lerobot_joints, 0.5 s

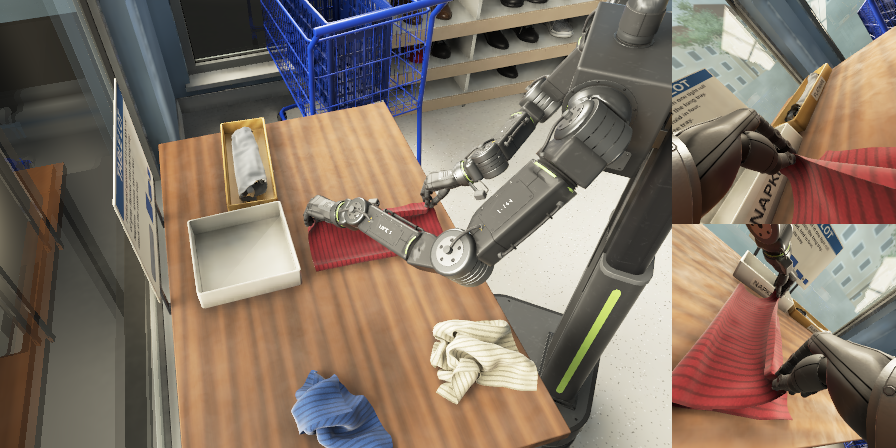R joints 22 19 -78 108 -20 -73 69, 375 54 865, 20 6 -98, 94 27 20, 0, tips 12 33 106, 15 44 106, 3 41 107, -11 38 102, -23 39 92. L joints 31 39 -54 77 0 -20 57, 623 226 873, 41 -9 -91, -89 19 -42, 0, tips 13 -35 104, 18 -41 105, 1 -40 107, -11 -38 103, -24 -40 92. Torso joints 842. Base. Camera 128 1064 1906, 31 -60 -74, -90 -43 -3
{"right_j1.pos": 21.6, "right_j2.pos": 18.5, "right_j3.pos": -78.3, "right_j4.pos": 107.9, "right_j5.pos": -19.9, "right_j6.pos": -72.8, "right_j7.pos": 69.1, "right_grip.pos": 0, "right_thumb_x.pos": 11.5, "right_thumb_y.pos": 33.4, "right_thumb_z.pos": 105.8, "right_index_x.pos": 14.7, "right_index_y.pos": 44.4, "right_index_z.pos": 105.9, "right_middle_x.pos": 2.9, "right_middle_y.pos": 40.6, "right_middle_z.pos": 106.8, "right_ring_x.pos": -10.6, "right_ring_y.pos": 37.8, "right_ring_z.pos": 101.8, "right_little_x.pos": -22.7, "right_little_y.pos": 39.3, "right_little_z.pos": 91.8, "left_j1.pos": 31.3, "left_j2.pos": 39.1, "left_j3.pos": -54.4, "left_j4.pos": 76.7, "left_j5.pos": 0.1, "left_j6.pos": -19.6, "left_j7.pos": 57.0, "left_grip.pos": 0, "left_thumb_x.pos": 12.9, "left_thumb_y.pos": -34.7, "left_thumb_z.pos": 104.1, "left_index_x.pos": 17.5, "left_index_y.pos": -41.1, "left_index_z.pos": 105.1, "left_middle_x.pos": 1.5, "left_middle_y.pos": -40.3, "left_middle_z.pos": 106.8, "left_ring_x.pos": -10.5, "left_ring_y.pos": -38.1, "left_ring_z.pos": 102.5, "left_little_x.pos": -23.5, "left_little_y.pos": -39.9, "left_little_z.pos": 91.9, "t1.pos": 842.4, "forward.pos": 0.0, "left.pos": 0.0, "turn_left.pos": 0.0}

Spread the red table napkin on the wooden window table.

{"right_j1.pos": 19.6, "right_j2.pos": 18.1, "right_j3.pos": -76.0, "right_j4.pos": 102.5, "right_j5.pos": -21.9, "right_j6.pos": -72.4, "right_j7.pos": 73.6, "right_grip.pos": 0, "right_thumb_x.pos": 14.8, "right_thumb_y.pos": 58.2, "right_thumb_z.pos": 95.9, "right_index_x.pos": 16.5, "right_index_y.pos": 28.9, "right_index_z.pos": 100.1, "right_middle_x.pos": 4.0, "right_middle_y.pos": 32.8, "right_middle_z.pos": 102.6, "right_ring_x.pos": -10.5, "right_ring_y.pos": 37.7, "right_ring_z.pos": 101.7, "right_little_x.pos": -22.7, "right_little_y.pos": 39.3, "right_little_z.pos": 91.8, "left_j1.pos": 31.3, "left_j2.pos": 30.2, "left_j3.pos": -51.8, "left_j4.pos": 65.8, "left_j5.pos": -5.3, "left_j6.pos": -17.0, "left_j7.pos": 56.7, "left_grip.pos": 0, "left_thumb_x.pos": 15.0, "left_thumb_y.pos": -52.3, "left_thumb_z.pos": 96.4, "left_index_x.pos": 16.5, "left_index_y.pos": -31.1, "left_index_z.pos": 100.5, "left_middle_x.pos": 3.6, "left_middle_y.pos": -32.4, "left_middle_z.pos": 102.4, "left_ring_x.pos": -10.5, "left_ring_y.pos": -38.4, "left_ring_z.pos": 102.1, "left_little_x.pos": -23.3, "left_little_y.pos": -40.3, "left_little_z.pos": 91.9, "t1.pos": 842.4, "forward.pos": -0.1, "left.pos": 0.0, "turn_left.pos": 0.0}
